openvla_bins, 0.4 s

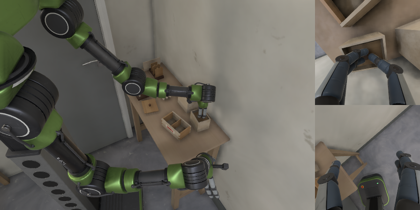R 226 290 858, 45 58 68, -13 79 -59, 126, tips 0 -75 146, 12 74 147, -12 74 147. L 243 52 1199, 4 69 72, 2 -72 69, 2, tips 0 11 145, 12 -6 147, -12 -12 146. Base. Camera 1005, -4 -68 -73

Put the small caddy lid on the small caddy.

128 128 128 128 128 128 255 128 128 128 128 128 128 128 128 128 128 129 128 128 128 128 0 128 128 128 128 128 128 128 128 128 128 128 128
